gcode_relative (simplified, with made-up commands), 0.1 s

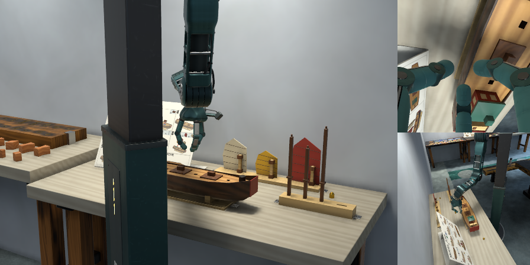R 201 349 893, -13 -8 -99, -91 -38 15, 27, tips 0 -22 153, 19 11 153, -18 11 152. Base. Camera -515 -1277 1377, 41 88 -24, 91 -42 0

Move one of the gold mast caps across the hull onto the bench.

G91 G1 X9.3 Y-9.4 Z-7.8 A0.6 B-0.6 C1.1 S27.0
